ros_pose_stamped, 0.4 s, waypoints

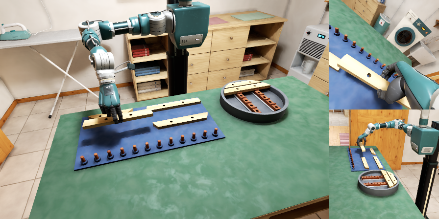R 502 -438 103, -1 0 -100, 100 0 -1, 31, tips 15 23 124, 24 69 126, 6 69 125, -10 40 61, -21 40 55. Base. Camera 1127 -379 586, -78 17 -61, 24 97 -4
pose: {position: {x: 0.5023, y: -0.4379, z: 0.1026}, orientation: {x: -0.707, y: -0.707, z: 0.006, w: 0.005}}
gripper: {position: 0.0310}
thumb: {thumb_x: 0.0149, thumb_y: 0.0229, thumb_z: 0.1245}
index: {index_x: 0.0242, index_y: 0.0686, index_z: 0.1257}
middle: {middle_x: 0.0062, middle_y: 0.0691, middle_z: 0.1254}
ring: {ring_x: -0.0097, ring_y: 0.0400, ring_z: 0.0610}
little: {little_x: -0.0208, little_y: 0.0396, little_z: 0.0553}
base: {forward: 0.0000, left: 0.0000, turn_left: 0.000}

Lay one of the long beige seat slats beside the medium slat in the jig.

pose: {position: {x: 0.4974, y: -0.3336, z: 0.1126}, orientation: {x: -0.709, y: -0.705, z: -0.003, w: -0.002}}
gripper: {position: 0.0166}
thumb: {thumb_x: 0.0169, thumb_y: 0.0406, thumb_z: 0.1205}
index: {index_x: 0.0229, index_y: 0.0588, index_z: 0.1235}
middle: {middle_x: 0.0059, middle_y: 0.0624, middle_z: 0.1228}
ring: {ring_x: -0.0096, ring_y: 0.0409, ring_z: 0.0570}
little: {little_x: -0.0210, little_y: 0.0404, little_z: 0.0524}
base: {forward: -0.0007, left: 0.0000, turn_left: 0.000}
